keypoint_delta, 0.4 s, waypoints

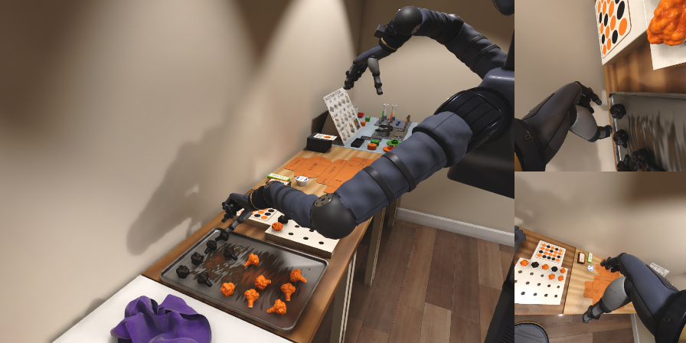R 329 197 1118, 0 100 0, -66 0 75, 96, tips 15 -12 123, 21 106 124, 4 106 125, -13 107 122, -28 104 102. L -95 608 986, -69 70 -18, 24 -1 -97, 31, tips 15 -15 125, 15 -78 125, 7 -44 74, -10 -41 66, -22 -39 60. Base. Camera 673, 0 40 92, 100 -1 0

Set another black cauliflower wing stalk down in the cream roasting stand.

R500500500 L498531499500499497498499506t500499500m500500500r500500499l500500500 B500500500
